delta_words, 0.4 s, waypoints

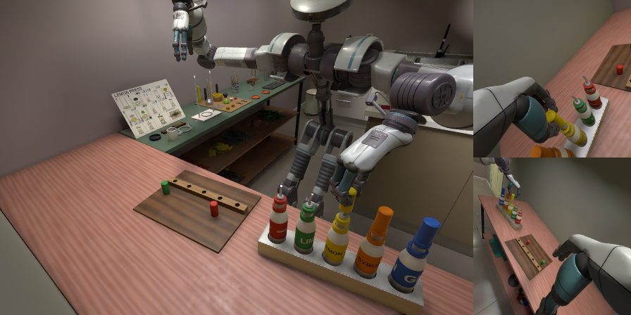R -228 161 1161, 0 100 0, -11 0 -99, 119, tips 21 -14 152, 30 130 154, 6 130 155. L 253 382 447, -1 100 0, 86 1 51, 21, tips 21 -38 153, 34 -80 154, 9 -79 153. Base. Camera 677, -2 52 85, 100 4 0

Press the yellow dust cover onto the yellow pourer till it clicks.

R right 0t500500500i500500500 L down 30 tipaway 0 close 15t502491498i499506498m500503499 B500500500
